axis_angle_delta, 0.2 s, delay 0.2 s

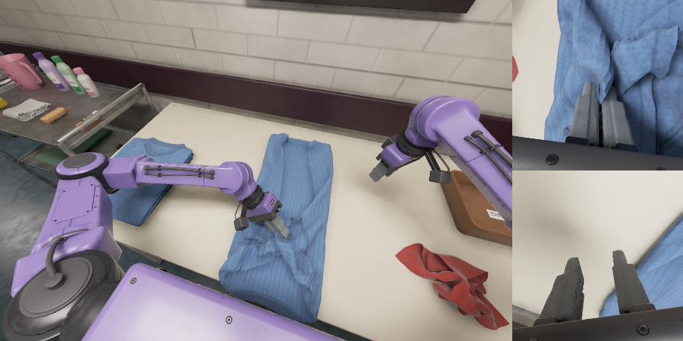R 536 -227 137, 14 0 -99, -63 77 -8, 32. L 320 7 45, -23 -71 -67, 0 69 -72, 7. Base. Head 17 52. Camera 122 22 555, 59 18 -78, 29 -96 0

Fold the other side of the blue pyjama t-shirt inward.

right position: 0.0 0.0 0.0
left position: 0.0 0.8 -0.3; rotation: -0.88 0.32 -0.35 1.9; gripper: 0.5
base: 0.0 0.0 0.0
